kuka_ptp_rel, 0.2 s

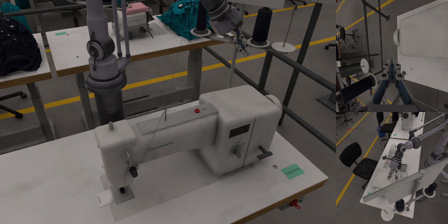R joints 5 0 101 16 56 43, 520 12 351, 58 18 -79, -61 -55 -57, 0. Camera 573 -825 741, -27 74 -62, 94 35 1

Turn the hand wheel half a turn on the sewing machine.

PTP_REL {A1 -4.72, A2 4.08, A3 2.15, A4 -6.85, A5 -1.28, A6 23.23}
